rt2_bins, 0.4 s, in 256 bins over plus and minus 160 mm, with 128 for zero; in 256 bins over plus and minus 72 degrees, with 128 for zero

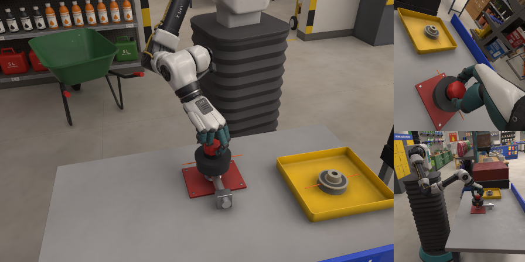R 482 -348 121, 0 1 -100, 93 36 0, 37, tips 13 21 124, 24 72 125, 6 73 125, -9 40 59, -21 40 54. Base. Camera 1110 -629 638, -77 29 -56, 38 93 -3

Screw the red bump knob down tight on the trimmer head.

0 128 128 128 128 128 49 196 129 129 127 128 128 128 128 128 128 127 129 127 128 129 126 128 128 128
